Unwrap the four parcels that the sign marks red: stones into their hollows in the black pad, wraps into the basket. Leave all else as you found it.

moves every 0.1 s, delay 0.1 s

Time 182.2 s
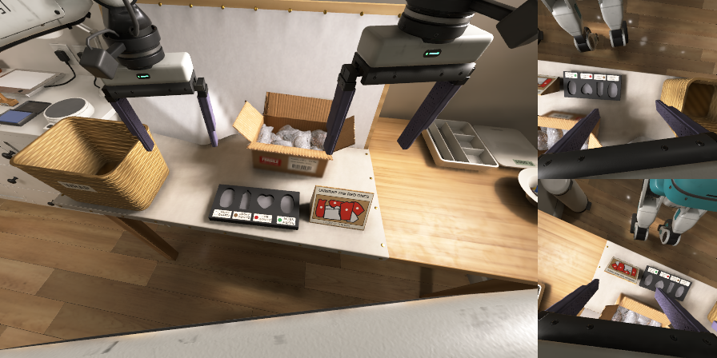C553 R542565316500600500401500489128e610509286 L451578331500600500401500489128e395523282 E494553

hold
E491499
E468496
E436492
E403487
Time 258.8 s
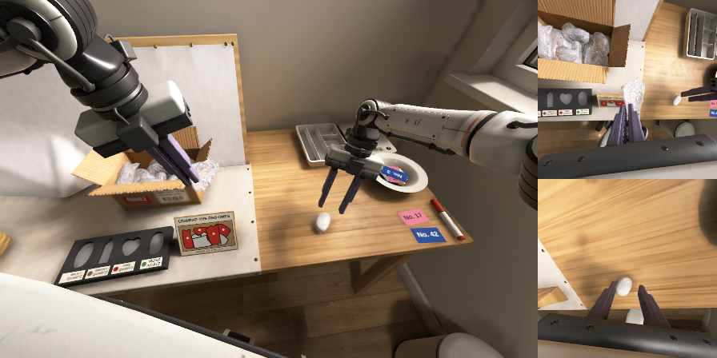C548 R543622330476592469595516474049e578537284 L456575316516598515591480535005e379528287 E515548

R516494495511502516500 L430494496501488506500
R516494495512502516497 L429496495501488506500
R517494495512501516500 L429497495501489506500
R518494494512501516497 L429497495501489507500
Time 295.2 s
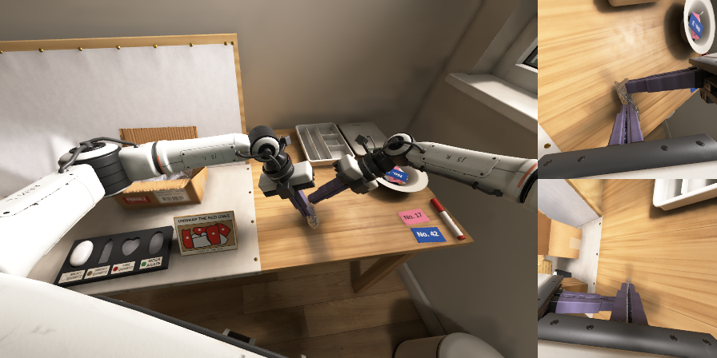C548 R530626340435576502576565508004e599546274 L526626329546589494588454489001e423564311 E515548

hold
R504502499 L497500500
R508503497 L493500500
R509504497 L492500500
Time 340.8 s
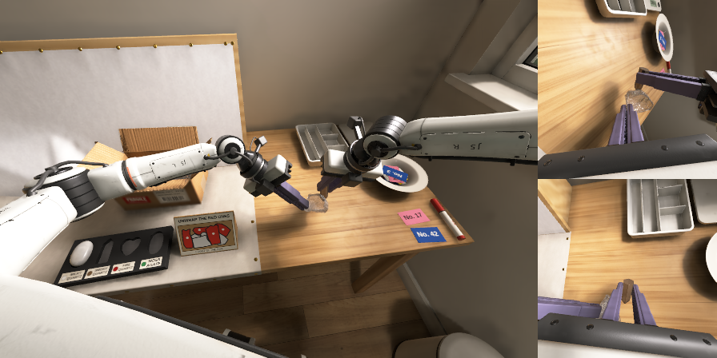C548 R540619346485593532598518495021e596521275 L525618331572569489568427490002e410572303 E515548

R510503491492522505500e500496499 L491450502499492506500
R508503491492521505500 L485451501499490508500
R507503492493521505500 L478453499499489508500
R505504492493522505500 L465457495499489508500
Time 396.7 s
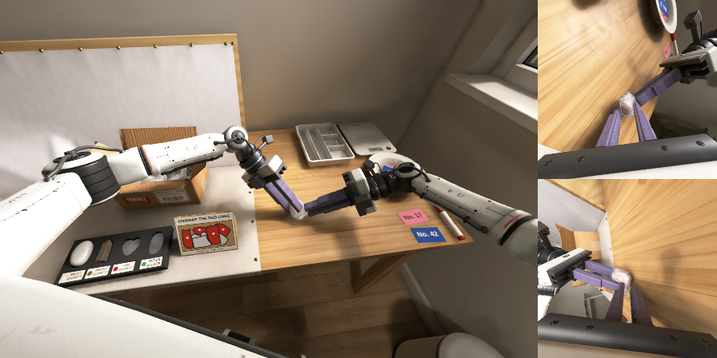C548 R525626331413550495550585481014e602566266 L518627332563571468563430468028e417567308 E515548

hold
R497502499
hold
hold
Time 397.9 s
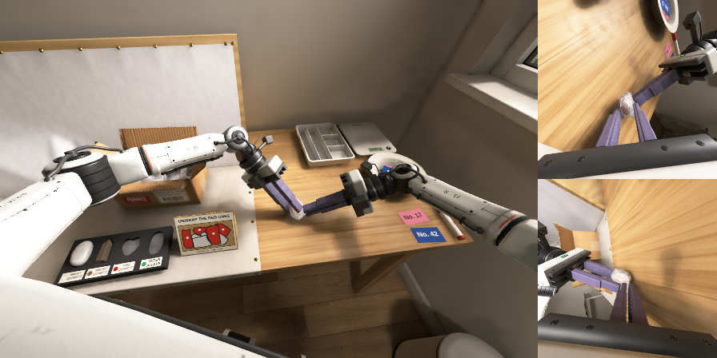C548 R525627331413550495550585481005e601567266 L518627332562571468564430468030e417567308 E515548

R499501499 L500499500
R500500499501501500500 L497494501
R501501498503503499500 L494491503
R502502498504504499500 L491489505
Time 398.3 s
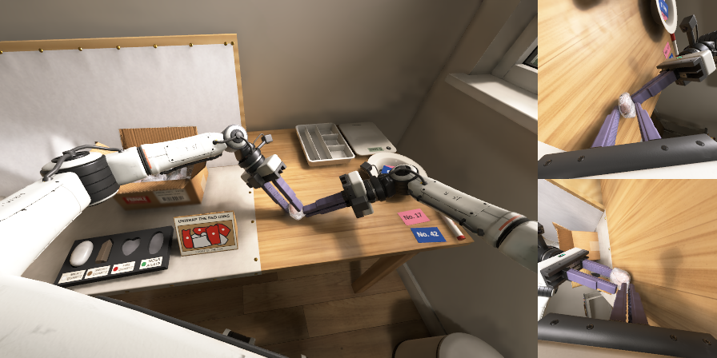C548 R524628330414550496550585481005e601568266 L517626332563571468563430468036e416567308 E515548

R503502497504504499500 L489487506500499500500
R503502497504505499500 L489486506501497503500
R503501498504505499500 L491487504501495505494
R503501497505504499500 L496492501502492508500
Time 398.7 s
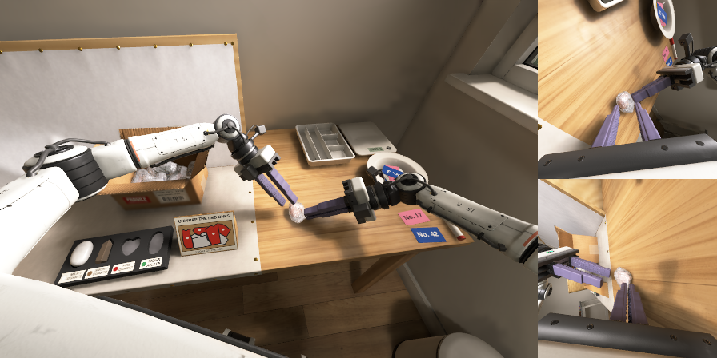C548 R526629329415552506550585483005e607567260 L513620335562573471566432469036e413564308 E515548

R503502497505504498500 L500498498503489511500
R502502497504505498500 L503503493504487512500
R502501497504505499500 L504508490504487511500
R503501498504504499500 L505508490504489509500
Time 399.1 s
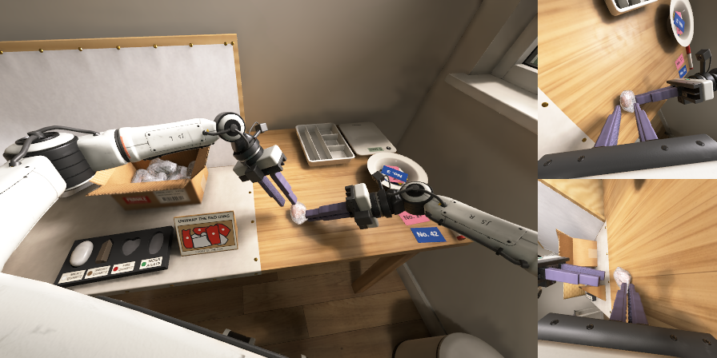C548 R526630328417553515551585485005e612567255 L513620333553583484581445479030e410558309 E515548

R502500499503503499500 L504506492503491508500
R501500499 L502503496501495505500
R501500499501500500500
R500500500 L500501500500500500500
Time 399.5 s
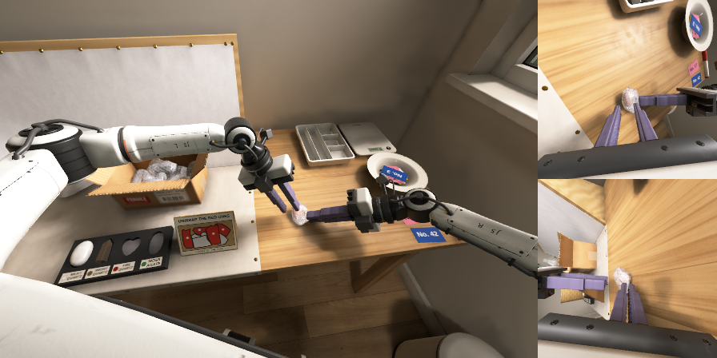C548 R527630327418553520552584487005e615566252 L514622330546588493587453486030e412555311 E515548

hold
hold
L501501498500499506490
L501503497501499512500
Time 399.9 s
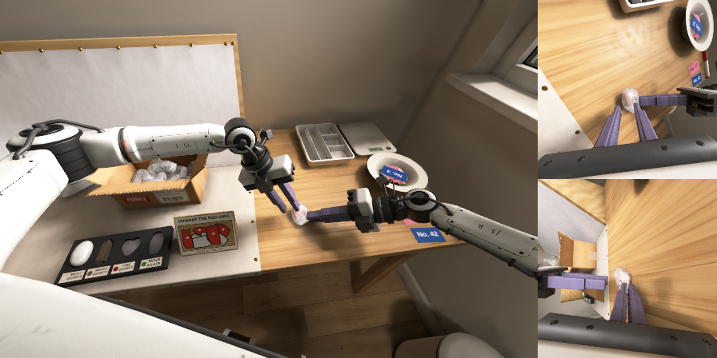C548 R527630327418553520552585487005e615567251 L514623330545589493588454486030e412555311 E515548

L502503496503499515500
L502503495503499517500
L501504495503499519500e540484510
L501504495503499519500
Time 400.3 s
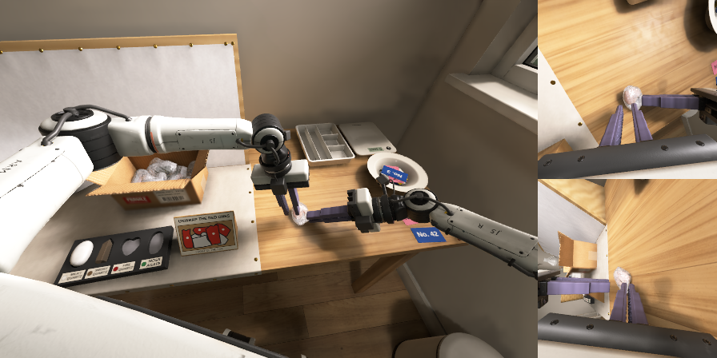C548 R527630327418553520552585487005e615567252 L515624328523597496596477487020e424551315 E515548

L501503496503499518500
L500504496502499516500
L500507498502499510500
L501511499
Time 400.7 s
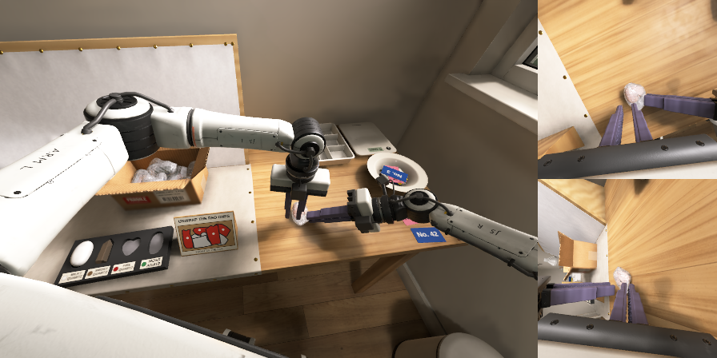C548 R527630327418553520552585487005e615567252 L515626326498600500599502488020e442546317 E515548

L500513500
L499513501
L499513502
R500502500 L499516503
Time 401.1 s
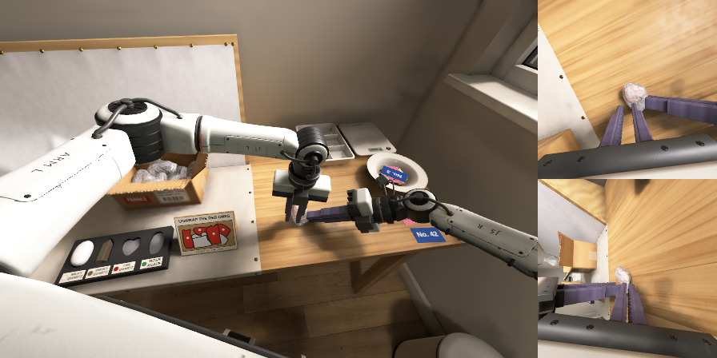C548 R527630328418553520552585487005e615567252 L516630327497600501599504488020e445548317 E515548

R500502500 L498517503
R500501500 L497518503
L496520503
R500501501 L496522503
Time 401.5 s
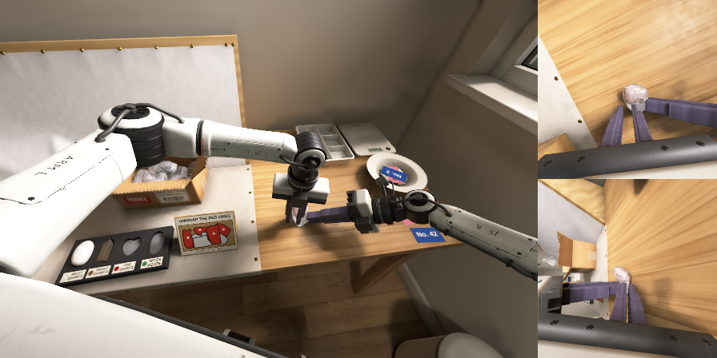C548 R528631328418554521552584487005e615567252 L516633327498600501599502487019e445550317 E515548

R500501501 L495523503
hold
L495522503
hold
hold
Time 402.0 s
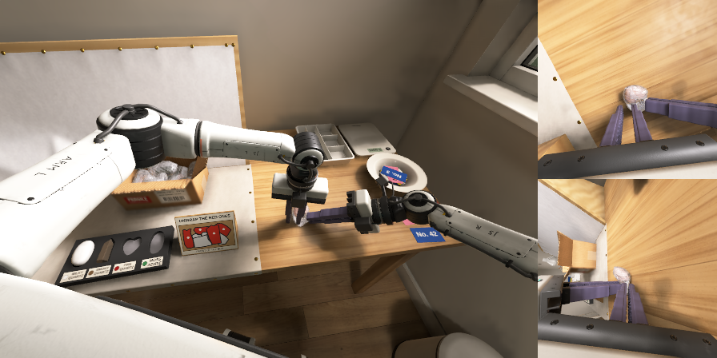C548 R528631328418554521552584487005e615567252 L516633328499600501599501487019e444551318 E515548

R504500501 L493522503
R508501500 L491522503
R511501500 L490522502
R513501500 L488522502
R515501500 L486522502
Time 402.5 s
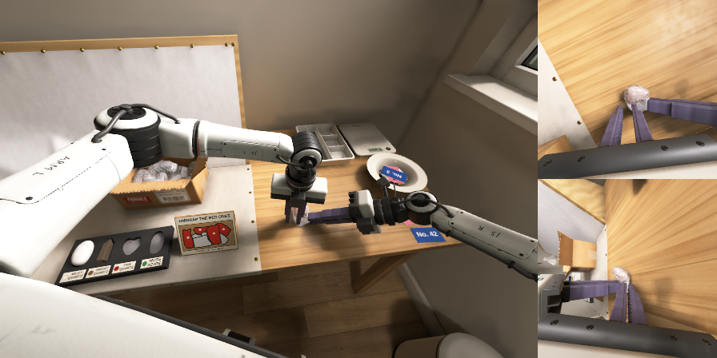C548 R529631327418553520551585488005e615568251 L516633327501600501599500487020e443551317 E515548

R517501500 L484522502
R516500501
hold
hold
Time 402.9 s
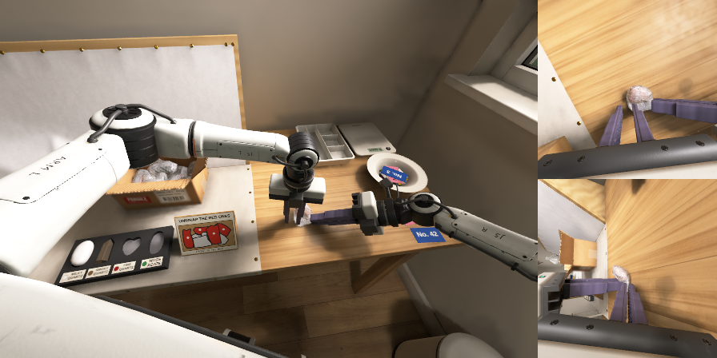C548 R530631326417552519551585488004e616568250 L516633327503600501599498487022e441551317 E515548

R517501502 L483522502
R519501502 L482523502
R521501502 L481524503
R523501502 L479525503499498508507
